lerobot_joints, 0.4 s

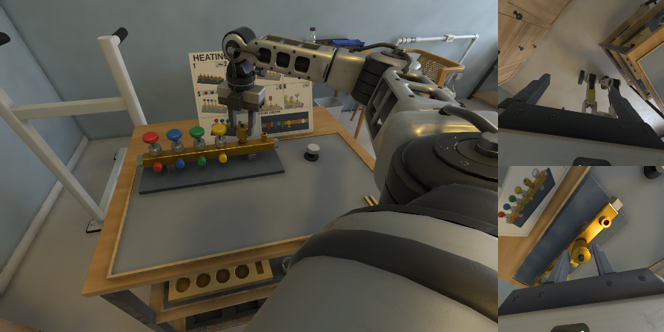R joints 78 67 -74 87 -95 95 -92, 459 -416 937, 0 0 -100, -94 -35 0, 43. L joints -25 125 38 115 122 -83 43, 364 275 1073, 0 0 -100, 0 -100 0, 110. Torso joints 392. Base. Head -47 43. Camera 97 -60 1270, 50 -53 -69, -73 -69 0
{"right_j1.pos": 78.1, "right_j2.pos": 67.3, "right_j3.pos": -74.0, "right_j4.pos": 86.7, "right_j5.pos": -94.7, "right_j6.pos": 94.9, "right_j7.pos": -91.7, "right_grip.pos": 39, "left_j1.pos": -25.0, "left_j2.pos": 125.4, "left_j3.pos": 38.1, "left_j4.pos": 115.5, "left_j5.pos": 122.1, "left_j6.pos": -83.4, "left_j7.pos": 42.7, "left_grip.pos": 100, "t1.pos": 391.7, "forward.pos": 0.0, "left.pos": 0.0, "turn_left.pos": 0.0, "pan.pos": -46.7, "tilt.pos": 43.3}

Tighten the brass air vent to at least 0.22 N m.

{"right_j1.pos": 78.8, "right_j2.pos": 67.4, "right_j3.pos": -74.9, "right_j4.pos": 86.9, "right_j5.pos": -94.5, "right_j6.pos": 94.6, "right_j7.pos": -132.0, "right_grip.pos": 26, "left_j1.pos": -25.0, "left_j2.pos": 125.4, "left_j3.pos": 38.1, "left_j4.pos": 115.4, "left_j5.pos": 122.1, "left_j6.pos": -83.4, "left_j7.pos": 42.7, "left_grip.pos": 100, "t1.pos": 391.5, "forward.pos": 0.0, "left.pos": 0.0, "turn_left.pos": 0.0, "pan.pos": -46.6, "tilt.pos": 43.3}
